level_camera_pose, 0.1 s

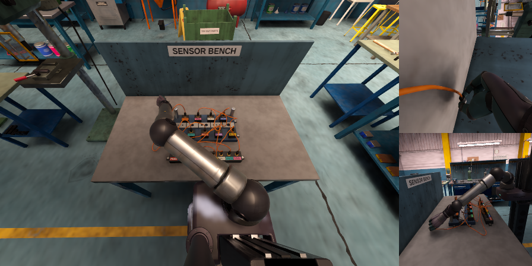R -241 724 725, 31 64 71, -92 0 40, 4, tips 15 33 124, 16 59 125, 6 45 64, -10 42 57, -22 41 52. Base. Head 0 57. Camera 763, 0 84 54, 100 0 0
R440681431531564571408500540004t500500500i500500500m500500500r500500500l500500500 B500500500 E500500

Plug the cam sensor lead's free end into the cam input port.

R440672430531567567409500542000t501506499i501493498m500499501l501499501
